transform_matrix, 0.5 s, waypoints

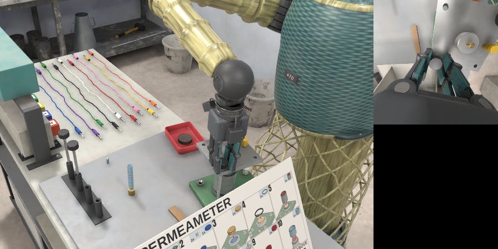R 600 206 210, 1 0 -100, -98 19 -1, 27. Base. Camera 1047 773 840, -41 -69 -59, -87 49 4
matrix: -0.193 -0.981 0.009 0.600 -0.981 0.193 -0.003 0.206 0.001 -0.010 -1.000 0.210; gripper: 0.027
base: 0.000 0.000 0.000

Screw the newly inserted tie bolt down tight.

matrix: -0.884 -0.468 0.011 0.599 -0.468 0.884 -0.003 0.207 -0.008 -0.008 -1.000 0.210; gripper: 0.021
